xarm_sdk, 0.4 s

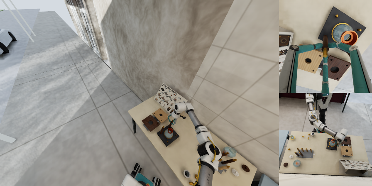R 673 -24 173, 1 1 -100, -86 51 0, 17, tips 0 -16 199, 13 7 199, -13 7 199. Base. Camera 61 35 1150, 60 35 -71, 50 -87 0
arm.set_servo_cartesian([673.3, -24.3, 172.7, 179.9, 0.8, -120.5])
arm.set_gripper_position(82)
arm.move_thumb(0.0, -15.7, 198.9)
arm.move_index(12.8, 6.6, 199.3)
arm.move_middle(-12.8, 6.8, 199.3)
base.move(0.0, 0.0, 0.0)

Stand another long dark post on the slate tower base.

arm.set_servo_cartesian([672.6, -24.5, 162.6, 180.0, 0.8, -120.5])
arm.set_gripper_position(10)
arm.move_thumb(0.0, -6.9, 196.0)
arm.move_index(1.6, -0.3, 195.2)
arm.move_middle(-1.0, -0.4, 194.4)
base.move(0.0, 0.1, 0.0)
